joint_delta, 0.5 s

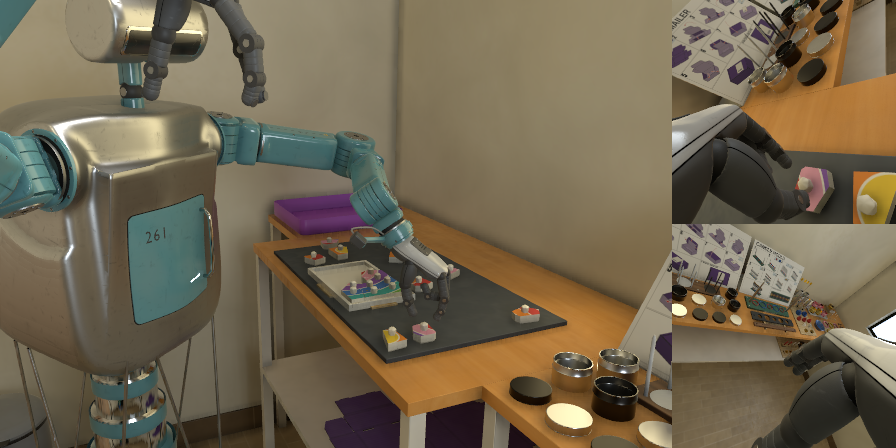R joints 123 53 -55 93 83 -115 36, 467 -322 474, 0 0 -100, 100 0 0, 96, tips 15 -12 123, 21 106 124, 4 106 125. L joints 87 46 -93 110 42 -70 76, 550 190 62, 1 0 -100, -100 -4 -1, 16, tips 15 -25 124, 15 -69 126, 6 -43 74. Torso joints 270. Base. Camera 810 -779 496, -40 88 -26, 91 41 0

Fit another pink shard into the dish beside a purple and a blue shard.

L477495495486481515505488t501493500i501511500m500500500
